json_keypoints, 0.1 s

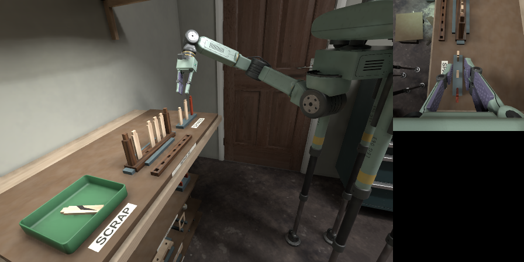R 748 -198 179, 20 49 -84, 93 -37 1, 24. Camera 686 659 370, 2 -90 -43, -100 1 -7
{"arm": {"points": [723.4, -257.8, 280.7, 727.3, -190.3, 179.1, 768.3, -206.5, 179.5]}}

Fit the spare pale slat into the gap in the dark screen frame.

{"arm": {"points": [722.7, -261.2, 280.7, 727.1, -193.6, 179.2, 767.9, -210.3, 179.4]}}
